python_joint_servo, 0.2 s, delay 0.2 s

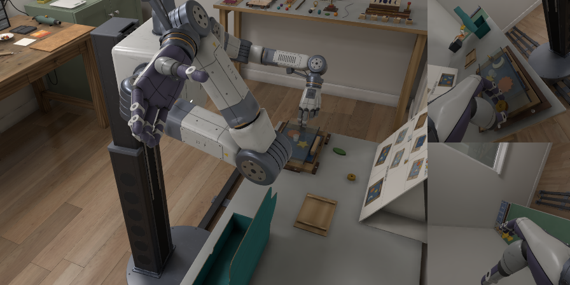R joints 79 13 14 131 108 107 -96, 301 -533 644, 66 -75 5, -62 -58 -53, 96, tips 15 -12 123, 21 106 124, 4 106 125, -13 107 122, -28 104 102. L joints 9 58 -12 91 95 -87 -87, 420 386 53, 0 0 -100, 4 100 0, 19, tips 15 -29 124, 23 -63 125, 6 -62 125, -10 -41 57, -22 -41 52. Torso joints 720. Base. Camera 524 -985 940, -27 76 -59, 95 31 -3
right.servo_j([1.382, 0.225, 0.246, 2.290, 1.882, 1.863, -1.669])
right.gripper.move(0.096)
right.move_thumb(0.015, -0.012, 0.123)
right.move_index(0.021, 0.106, 0.124)
right.move_middle(0.004, 0.106, 0.125)
right.move_ring(-0.013, 0.107, 0.122)
right.move_little(-0.028, 0.104, 0.102)
left.servo_j([0.163, 1.012, -0.211, 1.584, 1.660, -1.514, -1.515])
left.gripper.move(0.019)
left.move_thumb(0.015, -0.029, 0.124)
left.move_index(0.023, -0.063, 0.125)
left.move_middle(0.006, -0.062, 0.125)
left.move_ring(-0.010, -0.041, 0.057)
left.move_little(-0.022, -0.041, 0.052)
torso.move(0.720)
base.move(0.000, 0.000, 0.000)

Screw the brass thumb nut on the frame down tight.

right.servo_j([1.384, 0.225, 0.245, 2.291, 1.881, 1.865, -1.672])
left.servo_j([0.250, 0.991, -0.279, 1.536, 1.651, -1.621, -1.645])
left.gripper.move(0.005)
left.move_thumb(0.015, -0.034, 0.123)
left.move_index(0.023, -0.061, 0.124)
left.move_middle(0.006, -0.060, 0.124)
left.move_ring(-0.010, -0.042, 0.056)
left.move_little(-0.021, -0.041, 0.051)
